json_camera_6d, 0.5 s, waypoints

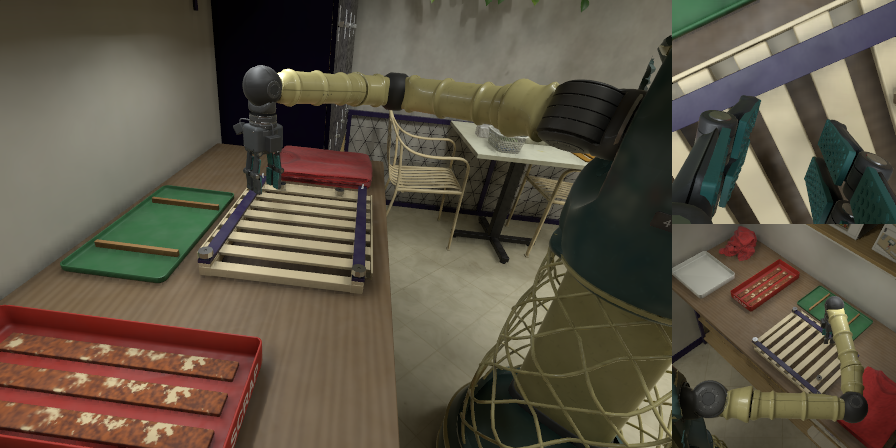R -183 -106 904, -9 87 49, 70 -29 65, 46. Base. Camera 457, 8 -87 -49
{"arm": {"position": [-0.183, -0.106, 0.904], "rotation": [-0.705, -0.399, 0.587, 0.704, -0.294, 0.646], "gripper": 0.046}, "base": [0.000, 0.000, 0.000]}

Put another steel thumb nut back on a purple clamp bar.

{"arm": {"position": [-0.156, -0.142, 0.999], "rotation": [-0.303, -0.487, 0.819, 0.950, -0.084, 0.302], "gripper": 0.046}, "base": [0.000, 0.000, 0.000]}
